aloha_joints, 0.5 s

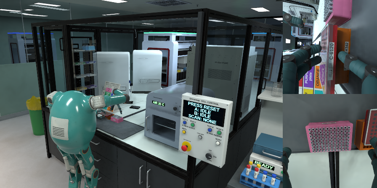R joints 82 39 -66 75 82 -90 -19, 541 -124 120, 1 1 -100, 33 94 1, 126, tips 0 -80 142, 12 79 144, -12 79 144. L joints 22 26 -31 99 38 -22 -3, 534 35 58, 73 -64 -24, -24 9 -97, 30, tips 0 24 145, 12 -23 147, -12 -23 146. Torso joints 486. Base. Camera -1442 -1201 938, 90 35 -26, 37 -93 1
[0.384, 0.450, -0.536, 1.734, 0.655, -0.376, -0.050, 0.24, 0.000, 0.024, 0.145, 0.012, -0.023, 0.147, -0.012, -0.023, 0.146, 1.431, 0.689, -1.153, 1.311, 1.439, -1.562, -0.339, 1.00, 0.000, -0.080, 0.142, 0.012, 0.079, 0.144, -0.012, 0.079, 0.144, 0.486, 0.000, 0.000, 0.000]

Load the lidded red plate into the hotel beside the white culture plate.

[0.380, 0.456, -0.555, 1.714, 0.662, -0.304, -0.073, 0.14, 0.000, 0.017, 0.145, 0.012, -0.015, 0.147, -0.012, -0.017, 0.146, 1.376, 0.648, -1.176, 1.252, 1.391, -1.499, -0.371, 1.00, 0.000, -0.072, 0.146, 0.012, 0.076, 0.146, -0.012, 0.076, 0.146, 0.486, 0.000, 0.000, 0.000]
